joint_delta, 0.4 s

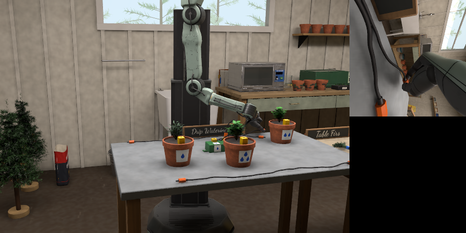R joints -70 -3 78 65 -74 -153, 22 441 35, -23 70 -67, -97 -19 13, 2, tips 18 40 148, 21 70 150, 8 52 78, -13 50 70. Torso joints 804. Base. Camera 1984 -127 543, -98 1 -21, 1 100 0

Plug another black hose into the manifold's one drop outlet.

R583504548519384660498t505529489i505472488m500501498r500501497 B500500500
